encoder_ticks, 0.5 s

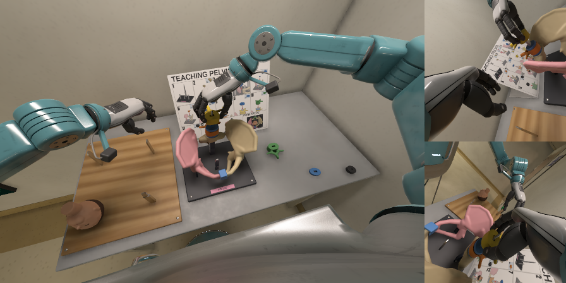R joints 97 47 -91 103 117 -53 -45, 465 -105 234, 2 11 -99, 0 99 11, 40, tips 15 18 124, 24 73 125, 6 74 125. L joints 67 49 -65 125 42 -56 29, 500 100 220, 31 -11 -95, -66 69 -29, 32, tips 15 -23 125, 23 -70 126, 7 -70 125. Torso joints 293. Base. Head -15 55. Camera 143 -19 575, 55 -15 -82, -26 -97 0
3152,2586,1008,3216,3380,1440,1539,40,15,18,124,24,73,125,6,74,125,2808,2608,1308,3472,2531,1412,2378,32,15,-23,125,23,-70,126,7,-70,125,293,0,0,2048,1878,2675

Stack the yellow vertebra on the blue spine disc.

3113,2584,1001,3211,3358,1465,1520,25,16,32,122,24,67,124,6,67,123,2808,2608,1307,3471,2531,1413,2377,31,15,-23,125,24,-70,126,7,-71,125,293,0,0,2048,1878,2675
